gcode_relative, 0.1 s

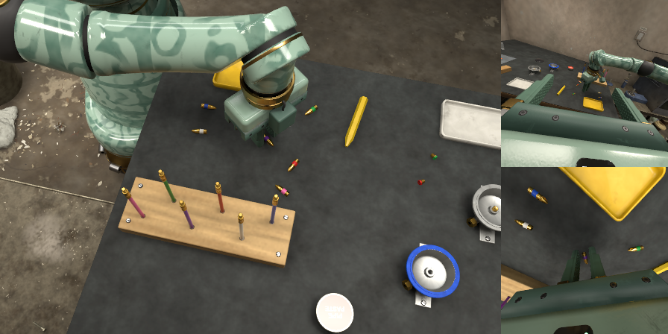R 615 -22 12, 1 0 -100, -2 100 0, 18. L 453 257 240, 66 -74 -10, -74 -67 6, 110. Camera 861 -239 627, -32 24 -92, 60 80 0

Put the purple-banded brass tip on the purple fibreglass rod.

T1 G91 G1 X0.0 Y-0.1 Z0.0 A0.0 B0.0 C0.0 S18.0
T2 G91 G1 X0.0 Y-0.1 Z0.0
